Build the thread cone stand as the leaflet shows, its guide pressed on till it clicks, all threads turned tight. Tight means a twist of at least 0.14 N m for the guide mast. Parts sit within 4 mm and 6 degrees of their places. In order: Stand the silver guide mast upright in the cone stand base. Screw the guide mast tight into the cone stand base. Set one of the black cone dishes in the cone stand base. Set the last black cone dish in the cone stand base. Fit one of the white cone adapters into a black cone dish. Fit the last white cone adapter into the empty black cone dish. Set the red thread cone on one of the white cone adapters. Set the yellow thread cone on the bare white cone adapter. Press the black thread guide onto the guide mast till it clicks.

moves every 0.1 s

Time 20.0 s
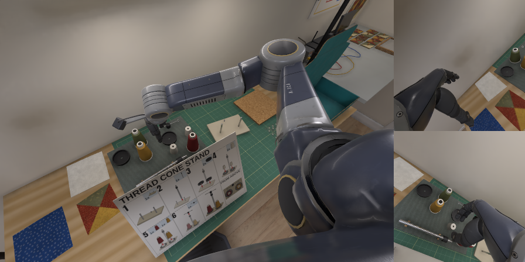C555 R461629338510598482450520584032t515523624i524569625m506571625r491541566l479539560e546557340 L371589291500600500539500408096t515512623i521394624m504394625r487393622l472396602e379584204 E477554

R503549482494495496500t500505499i500496499m500495499r500500499l500500499e490528498
R503551482494496497500t500502500i499500500m500499500r499500500e490528497
R503549484495496497500i500501500
R503543486496497498500
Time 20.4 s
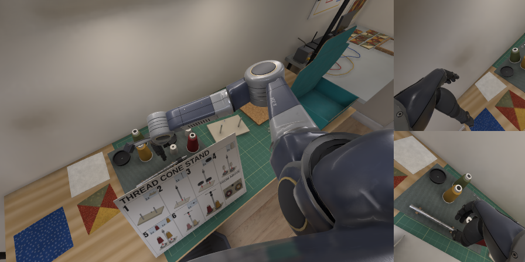C555 R463650331517595475446530579027t515526624i523567625m506568625r490540566l479539559e541570339 L371590291500600500539500408096t515512623i521394624m504394625r487393622l472396602e379585204 E477554

R503534489497498498500
R502523493e494512497
R501512496e497504499
R501504498500500500500
